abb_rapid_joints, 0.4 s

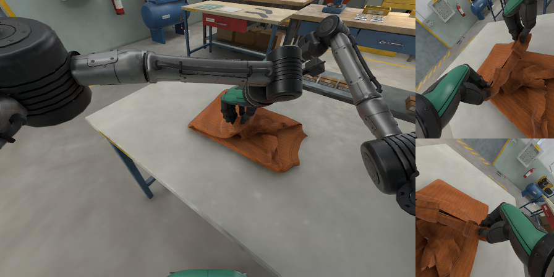R joints 77 24 -27 57 68 -83 -38, 692 -199 121, 0 10 -100, 63 77 8, 0, tips 16 37 124, 22 50 126, 3 48 126, -13 47 122, -27 49 109. L joints 111 3 -96 90 59 -95 114, 533 -96 120, 10 -7 -99, -90 -43 -6, 0, tips 15 -38 124, 21 -51 126, 3 -50 126, -12 -47 122, -27 -49 109. Torso joints 178. Base. Head 0 36. Camera 178 0 420, 67 0 -74, 0 -100 0
T_ROB_R: MoveAbsJ [76.9,24.4,-27.0,56.7,67.6,-83.2,-37.8], vmax, fine, tool0;
T_ROB_R: g_MoveTo 0.0;
T_ROB_R: Set_thumb [15.9,36.8,124.4];
T_ROB_R: Set_index [21.7,50.3,125.7];
T_ROB_R: Set_middle [2.9,48.1,125.6];
T_ROB_R: Set_ring [-12.6,47.4,121.8];
T_ROB_R: Set_little [-27.5,49.2,109.2];
T_ROB_L: MoveAbsJ [110.8,3.3,-95.9,90.1,59.2,-95.3,113.5], vmax, fine, tool0;
T_ROB_L: g_MoveTo 0.0;
T_ROB_L: Set_thumb [15.0,-37.8,124.0];
T_ROB_L: Set_index [21.5,-50.8,125.8];
T_ROB_L: Set_middle [3.2,-50.1,125.5];
T_ROB_L: Set_ring [-12.3,-47.1,121.7];
T_ROB_L: Set_little [-27.2,-48.7,109.4];
Set_torso [178.3];
Set_base [0.0,0.0,0.0];
Set_head [0.0,35.5];

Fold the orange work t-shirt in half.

T_ROB_R: MoveAbsJ [69.4,29.6,-24.2,63.8,69.9,-83.0,-38.9], vmax, fine, tool0;
T_ROB_R: Set_thumb [21.6,81.4,98.3];
T_ROB_R: Set_index [17.6,22.5,110.4];
T_ROB_R: Set_middle [5.6,35.3,118.0];
T_ROB_R: Set_ring [-12.6,47.8,121.8];
T_ROB_L: MoveAbsJ [107.3,-2.4,-96.7,88.1,56.2,-96.8,117.6], vmax, fine, tool0;
T_ROB_L: Set_thumb [21.3,-80.8,97.7];
T_ROB_L: Set_index [17.5,-23.5,111.3];
T_ROB_L: Set_middle [5.3,-36.5,117.7];
T_ROB_L: Set_ring [-12.3,-46.9,121.6];
T_ROB_L: Set_little [-27.1,-49.4,109.4];
Set_base [0.0,-0.1,0.0];
Set_head [-0.1,35.5];
